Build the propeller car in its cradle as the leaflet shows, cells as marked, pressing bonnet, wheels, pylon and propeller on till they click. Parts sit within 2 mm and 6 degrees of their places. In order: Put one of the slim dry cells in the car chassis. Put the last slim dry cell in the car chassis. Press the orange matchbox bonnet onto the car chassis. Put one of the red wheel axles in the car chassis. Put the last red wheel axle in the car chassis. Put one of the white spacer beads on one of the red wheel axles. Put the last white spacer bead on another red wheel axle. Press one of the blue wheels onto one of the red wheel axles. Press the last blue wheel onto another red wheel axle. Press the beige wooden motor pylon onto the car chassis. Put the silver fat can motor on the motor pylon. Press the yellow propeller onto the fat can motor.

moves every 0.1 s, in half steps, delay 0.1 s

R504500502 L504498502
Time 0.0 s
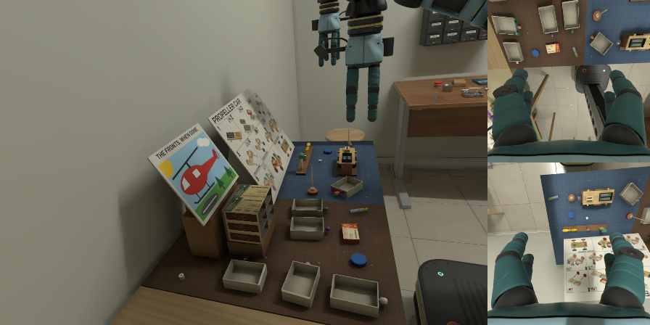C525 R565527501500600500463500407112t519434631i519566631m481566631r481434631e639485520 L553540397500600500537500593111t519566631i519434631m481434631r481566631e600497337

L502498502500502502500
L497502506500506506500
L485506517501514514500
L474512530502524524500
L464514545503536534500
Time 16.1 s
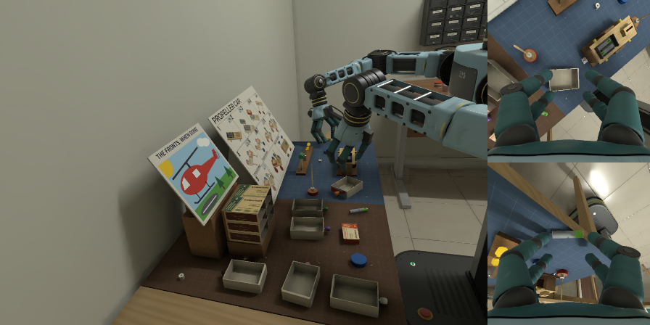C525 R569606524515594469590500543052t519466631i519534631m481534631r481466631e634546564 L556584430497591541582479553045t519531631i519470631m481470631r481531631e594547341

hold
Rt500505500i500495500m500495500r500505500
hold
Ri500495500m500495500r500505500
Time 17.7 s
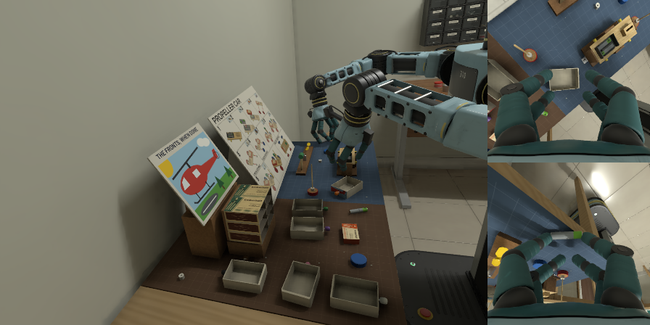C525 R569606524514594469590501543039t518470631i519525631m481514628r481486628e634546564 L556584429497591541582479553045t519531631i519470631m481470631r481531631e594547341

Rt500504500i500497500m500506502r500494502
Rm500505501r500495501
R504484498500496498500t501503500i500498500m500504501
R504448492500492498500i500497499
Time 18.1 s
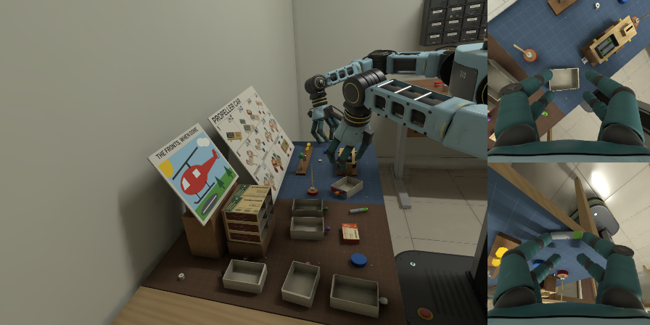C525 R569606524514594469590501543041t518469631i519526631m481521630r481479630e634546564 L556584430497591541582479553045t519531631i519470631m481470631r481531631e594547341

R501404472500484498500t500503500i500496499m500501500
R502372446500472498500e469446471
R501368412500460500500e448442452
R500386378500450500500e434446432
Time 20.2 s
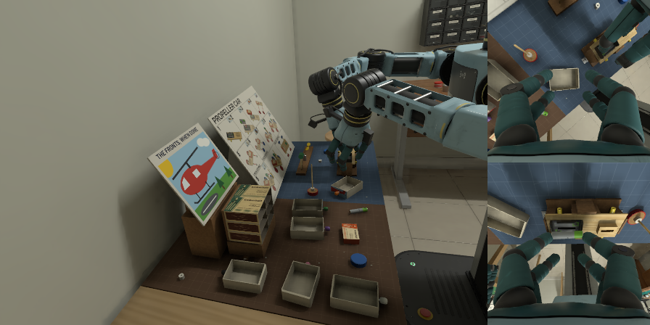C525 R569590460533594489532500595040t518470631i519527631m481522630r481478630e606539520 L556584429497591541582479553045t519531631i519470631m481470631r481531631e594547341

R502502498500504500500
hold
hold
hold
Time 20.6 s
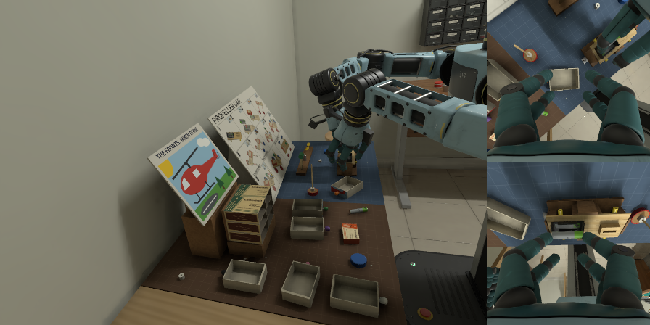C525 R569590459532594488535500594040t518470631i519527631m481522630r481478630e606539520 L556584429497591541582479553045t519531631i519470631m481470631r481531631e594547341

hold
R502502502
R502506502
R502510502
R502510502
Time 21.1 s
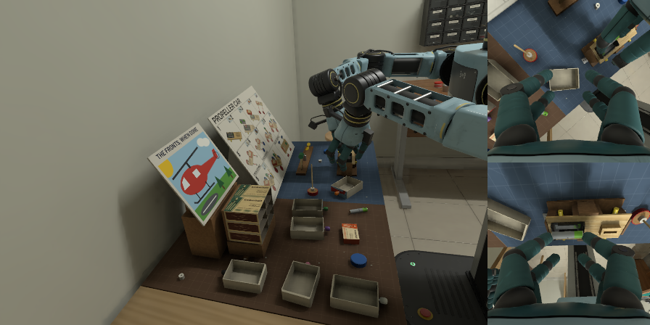C525 R569591459532594488535500594040t518470631i519527631m481522630r481478630e606539520 L556584429497591541582479553045t519531631i519470631m481470631r481531631e594547341

R504510502
R504508502
R502506502
hold
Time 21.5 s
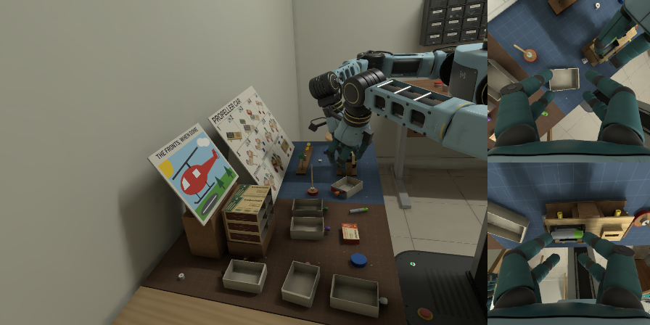C525 R569593459532594488535500594040t518470631i519527631m481522630r481478630e606540520 L556584429497591541582479553045t519531631i519470631m481470631r481531631e594547341

hold
Ri501496499
Ri501496499
Ri501496499
Rt500501500i500498500
Rt501500500i500500501
Rt500498500i500502500m500502500r500498500
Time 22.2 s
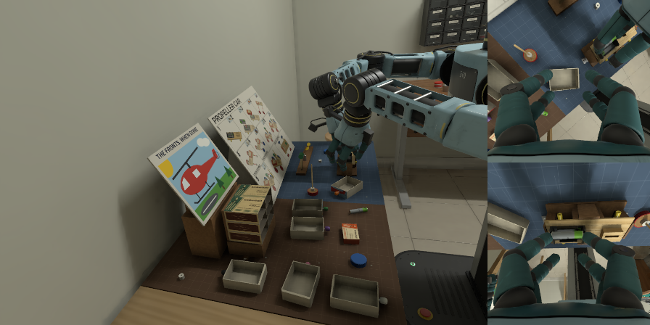C525 R569593459532594488535500594041t518470631i519527631m481522630r481478630e606540520 L556584429497591541582479553045t519531631i519470631m481470631r481531631e594547341

Rt500496500i500504500m500505500r500495500
Rt500495500i500505500m500506500r500494500
Ri500504500m500504500r500496500
Rt500501500m500506500r500494500
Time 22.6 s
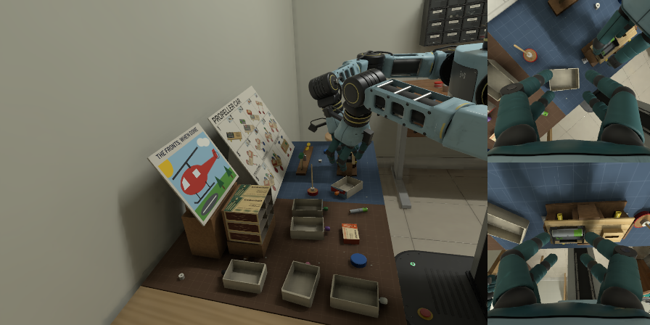C525 R569593459532594488535500594050t518466631i519531631m481527631r481473631e606541520 L556584429497591541582479553045t519531631i519470631m481470631r481531631e594547341

Rt500502500
Rr500496501
Rm500503501
hold
Rr500499500
hold
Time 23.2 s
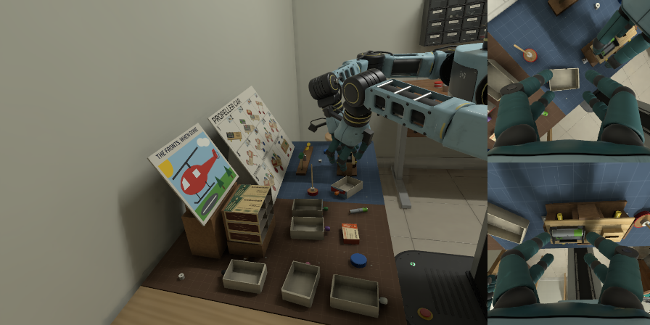C525 R569593459532594488535500594050t519467631i519533631m481533631r481467631e606541520 L556584429497591541582479553045t519531631i519470631m481470631r481531631e594547341

hold
R498484502 L504464494498488502500t500503500i500496500m500496500r500504500
R494468504 L504428488498472502500
R492458508500500504500 L505392482496444504500i500497500m500497500r500503500
R497456516498500508500t500501500i500499500m500499500r500501500 L507378476494418504500
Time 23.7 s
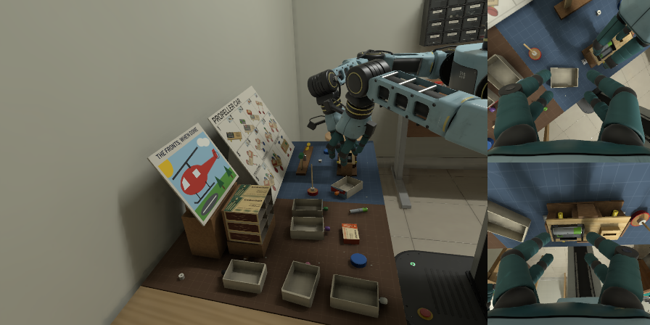C525 R568590460532594488535500594050t519467631i519533631m481533631r481467631e606540520 L556577428492592540577480561050t519533631i519467631m481467631r481533631e595546341

R507444544495498520500t500505499i500493499m500493499r500507499e524458563 L507380468494400504500t500501500
R523430577489498534500t500501500i500499500m500499500r500501500e548452618 L507394458492392502500
R540438611486498547500t500506499i500492499m500491499r500508499 L506422442492390502500
R554456630484500555500t500499500i500501500m500501500r500499500 L506452430490390502500
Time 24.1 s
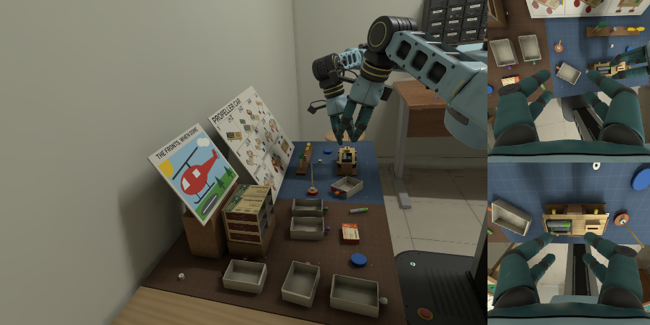C525 R569581468519597485534508594044t519469631i519529631m481530631r481470631e609534529 L556558422472592526534484593052t519534631i519466631m481466631r481534631e593541342

R561480640482502557500t500499500m500501500 L506496428490388500500e504486498
R563498640482504555500 L504532432490388498500
R556520630484504549500 L502562446490388496500
R550536614487506538500 L501578460490388494500
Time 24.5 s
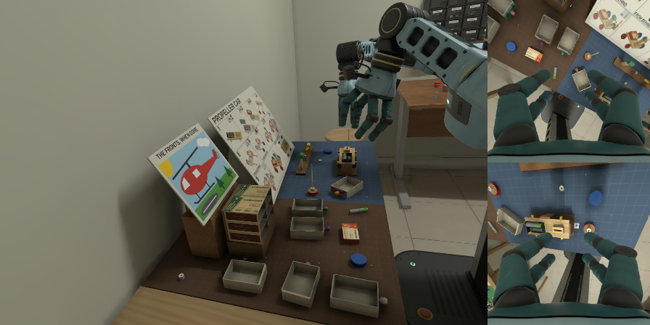C525 R577578490487596474529529591044t519469631i519530631m481530631r481470631e630533559 L557558410464593501471488595052t519534631i519466631m481466631r481534631e594538342

R537540587491504524500 L499590472490388494500
R526534559 L499598480492390494500
R515522532 L499606482492390492500
L499614484494392492500
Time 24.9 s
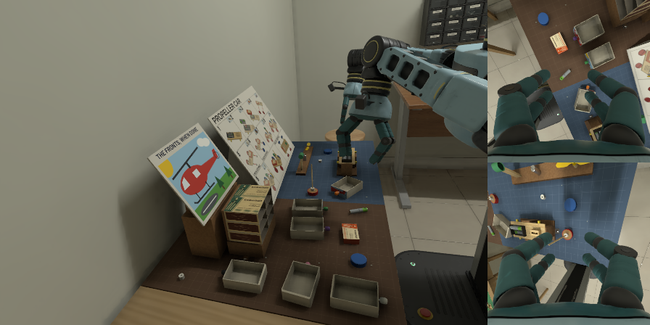C525 R582584504472591470526538589044t519469631i519530631m481530631r481470631e652540573 L557573404475594476420494559052t519534631i519466631m481466631r481534631e590540345

L499622482496396492500
L499622482498406494500
L501602484500434496500
L504574488500462498500
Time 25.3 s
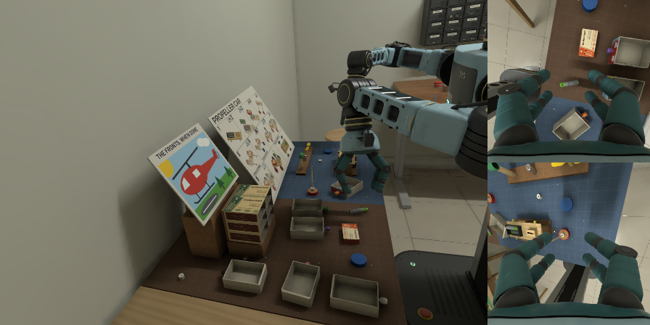C525 R583585505473591470526537589044t519469631i519530631m481530631r481470631e654541573 L556593401498594466400500505052t519534631i519466631m481466631r481534631e585546349

L504540494e500504498
L504518496500494500500
L502504500
hold
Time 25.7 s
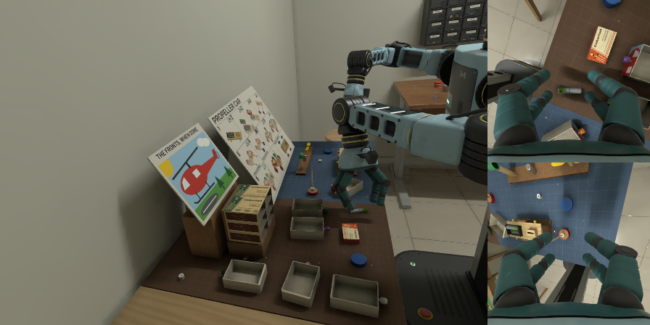C525 R583584505473591470527537589044t519469631i519530631m481530631r481470631e654541573 L557600400502594466400500494052t519534631i519466631m481466631r481534631e586548349

hold
hold
hold
L500498500
L500498498
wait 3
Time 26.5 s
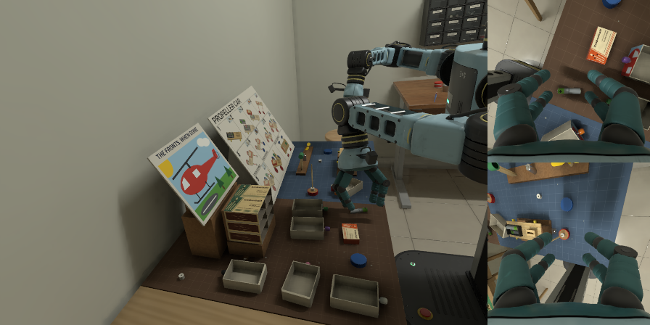C525 R583585505473591470527537589044t519469631i519530631m481530631r481470631e654541573 L557600400502594466400500494052t519534631i519466631m481466631r481534631e586548349

L502508500
L500518498
L500524498
L500526498500502502500
L502522500
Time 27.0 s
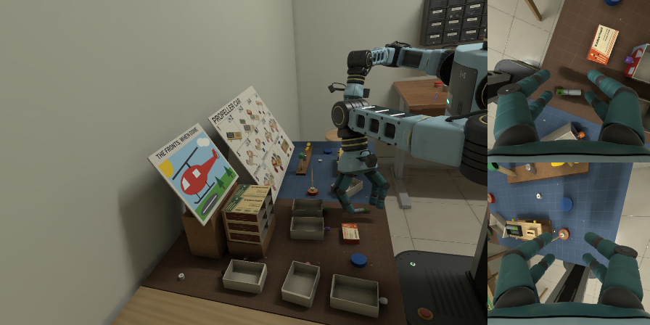C525 R583585505473591470527537589044t519469631i519530631m481530631r481470631e654541573 L556602400502594466400500494052t519534631i519466631m481466631r481534631e586549349

L502518500
hold
hold
hold
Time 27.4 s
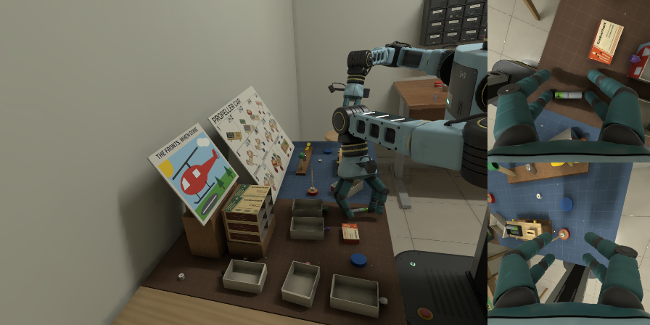C525 R583584505473591470526537589044t519469631i519530631m481530631r481470631e654541573 L556606400501594466400500495052t519534631i519466631m481466631r481534631e586549348

Lt500495500i500505500m500505500r500495500
hold
Lt500495500i500505500
Lt500496500i500504500m500505500r500495500
Lm500505500r500495500
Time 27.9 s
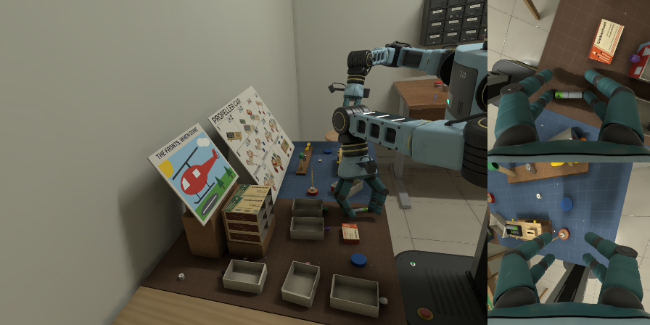C525 R583585505473591470527537589044t519469631i519530631m481530631r481470631e654541573 L556606400501594466400500495043t519529631i519470631m481467631r481532631e586549348

hold
Lt500497499i500504499r500496499
Lt500494498i500510498m500509498r500491498
Lt500501500i500500499m500505500r500498500
Li500497500m500505500
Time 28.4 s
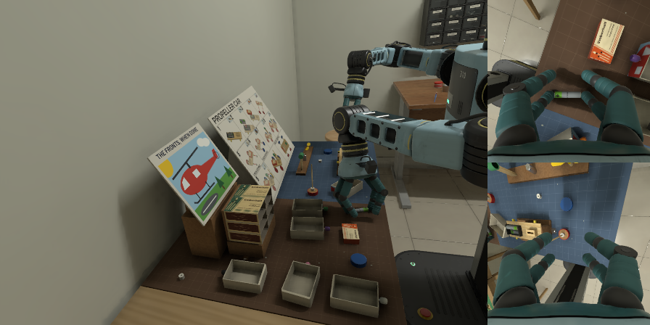C525 R583585505473591470527537589044t519469631i519530631m481530631r481470631e654541573 L556606400502594466400500495032t519524630i519476631m481469631r481527631e586549348

Lt500503501m500505500
Li500498501m500506500
Lm500507500r500499500
L502488506500506500500
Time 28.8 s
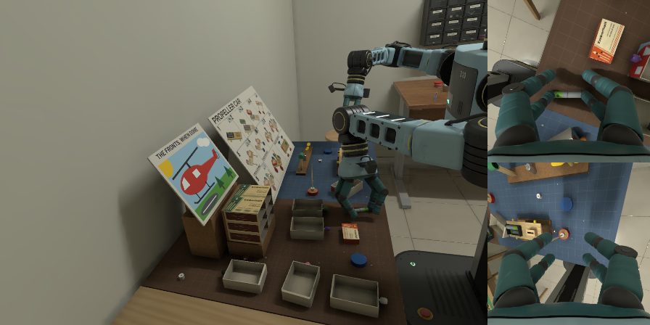C525 R583584505473591470526537589044t519469631i519530631m481530631r481470631e654541573 L556606400502594466400500495037t519527631i519473631m481470631r481528631e586549348

L505462518500516500500m500508500
L510444546500538500500
L517440581500566500500m500506499r500496500e462474549
L522448605500588500500e452462566
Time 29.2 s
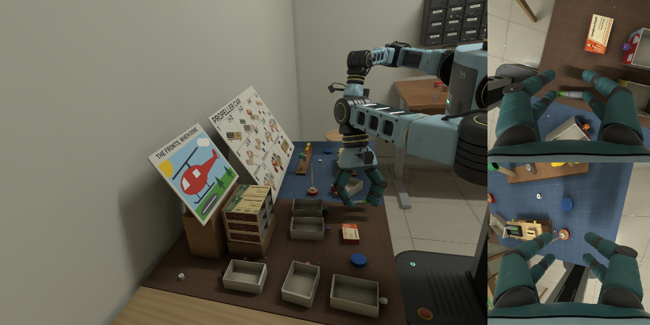C525 R582585505473591470527537589044t519469631i519530631m481530631r481470631e654541573 L557600404497594466400500508037t519527631i519473631m481473632r481530631e584548350

L522458611500602502500r500494500
L522468607500606502500r500494499
L521474601500608500500r500493499
L521476597500608500500
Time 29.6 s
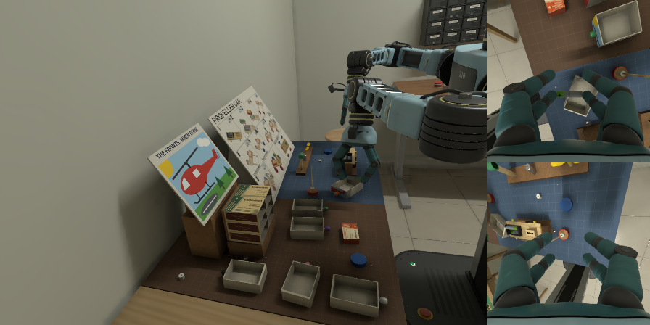C525 R583585505473591470527537589044t519469631i519530631m481530631r481470631e654541573 L559593423479594473421500561037t519527631i519473631m481473632r481530632e577543360

L519476597500608500500m500505498r500493498
L519476599502610500500r500492498
L520478603502610500500r500492498
L520480611502606500500e484484551
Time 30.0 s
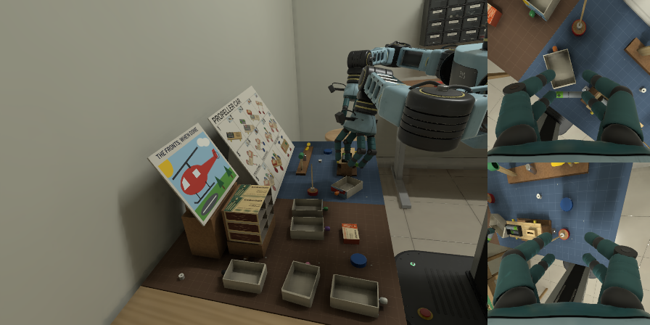C525 R583585505473591470527537589044t519469631i519530631m481530631r481470631e654541573 L562589440467594490472501596037t519527631i519473631m481472631r481528631e573541369

L520482619502600500500r500492498e482486563
L518494603502580500500
L512512570502552500500m500507498
L507522534504526500500
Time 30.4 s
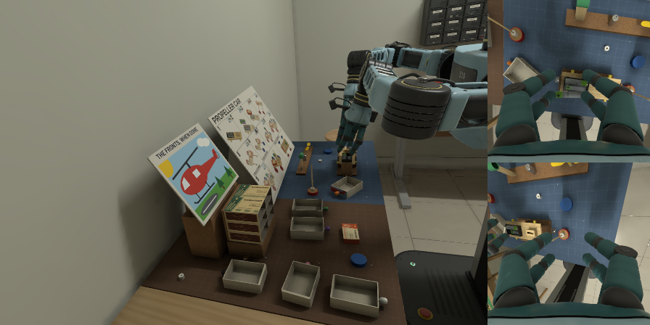C525 R583585506473591470527537589044t519469631i519530631m481530631r481470631e654541573 L565587458467594507524501597037t519527631i519473631m481472631r481527631e570539378

hold
L502508502502504500500m500508499
Lm500509499r500492499
hold
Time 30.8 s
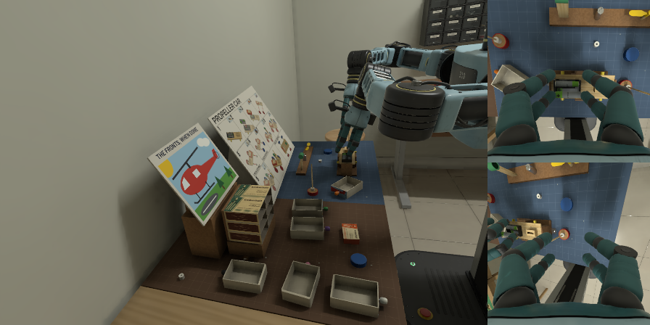C525 R583584505473591470526537589044t519469631i519530631m481530631r481470631e654541573 L565590461468594511531500595037t519527631i519473631m481472631r481527631e569540380

hold
Lm500509498
hold
L500502496
L498504494m500510498r500491498
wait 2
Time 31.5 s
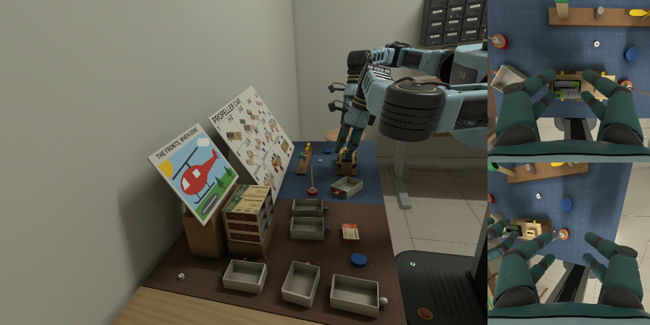C525 R583585505473591470527537589044t519469631i519530631m481530631r481470631e654541573 L565590461468594511532500595037t519527631i519473631m481472631r481528631e569541380

hold
L502498498m500510498r500490498
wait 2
Lm500511498
hold
L502502498
L502506498
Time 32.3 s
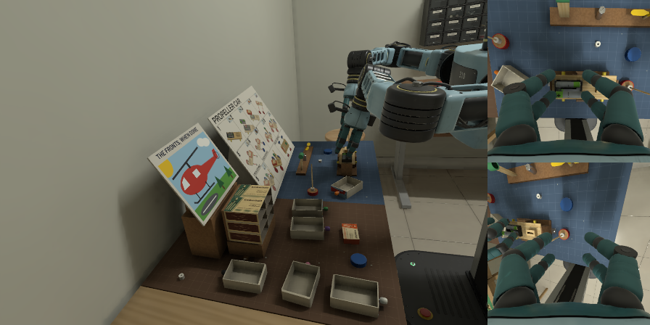C525 R583585505473591470527537589044t519469631i519530631m481530631r481470631e654541573 L565590461468594511532500595037t519527631i519473631m481473631r481528631e569541380

L502508498r500489497
L502510500
L502510500
L502510500
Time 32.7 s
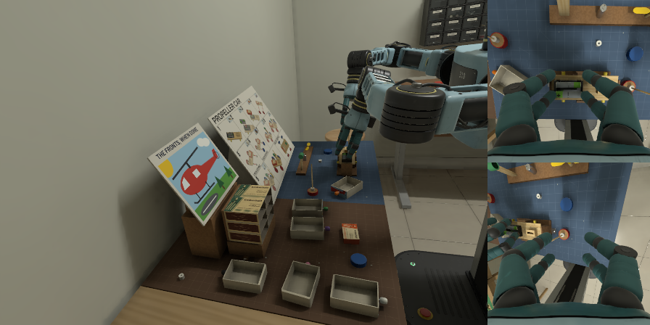C525 R583585505473591470527537589044t519469631i519530631m481530631r481470631e654541573 L565592461468594511532500595037t519527631i519473631m481472631r481527631e569541380

L502506498m500512497
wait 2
Lr500489497
Lm500512497
hold
Lr500488498
Lt500506500i500494500m500506498r500494499
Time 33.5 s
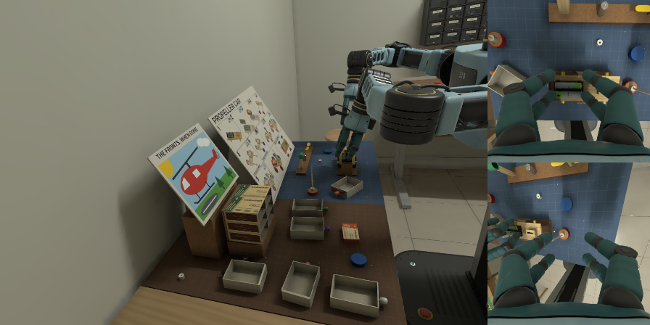C525 R583585505473591470527537589044t519469631i519530631m481530631r481470631e654541573 L565593461468594511532500595037t519527631i519473631m481473631r481527631e569542380

Lm500505498r500496499
Lt500505500m500504498r500496499
Li500497500m500503498r500497499
Lm500502499r500498499
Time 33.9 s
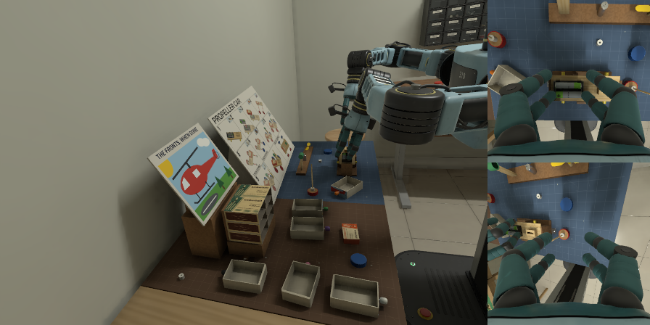C525 R583585505473591470527537589044t519469631i519530631m481530631r481470631e654541573 L565593461468594511532500595048t519532631i519468631m481472630r481528631e569542380

Lm500502499r500499499
Lm500501500r500499499
Lm500500501r500500499
Lm500499500
Lm500499500r500501500
